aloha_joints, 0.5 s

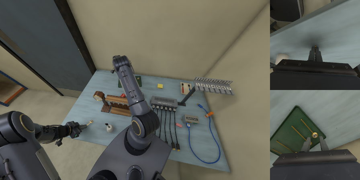R joints 20 60 -29 50 5 60 53, 565 -530 43, 1 -7 -100, 100 5 1, 31. L joints -32 62 -36 105 -105 -45 35, 442 22 15, -1 -53 -85, 100 -2 0, 2. Torso joints 556. Base. Head -53 53. Camera 19 -61 741, 36 -48 -80, -79 -61 0
[-0.552, 1.086, -0.625, 1.837, -1.834, -0.787, 0.610, 0.02, 0.343, 1.047, -0.499, 0.866, 0.093, 1.043, 0.928, 0.28, 0.556, 0.000, 0.000, 0.000, -0.917, 0.924]

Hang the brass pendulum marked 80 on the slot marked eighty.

[-0.594, 1.019, -0.645, 1.872, -1.866, -0.779, 0.587, 0.00, 0.343, 1.047, -0.499, 0.866, 0.093, 1.043, 0.927, 0.28, 0.556, 0.000, 0.000, 0.000, -0.915, 0.923]
